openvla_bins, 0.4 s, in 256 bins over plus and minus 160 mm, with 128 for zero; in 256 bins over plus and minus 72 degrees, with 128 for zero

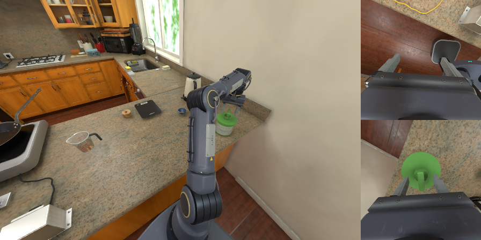R 298 -47 737, 0 75 66, -92 -25 29, 64. L -584 424 92, 0 75 66, 67 -49 56, 110. Base. Head -48 41. Camera 1523, 0 -75 -66

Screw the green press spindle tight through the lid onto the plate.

128 128 128 128 119 120 160 128 128 128 128 128 128 255 128 128 128 128 128
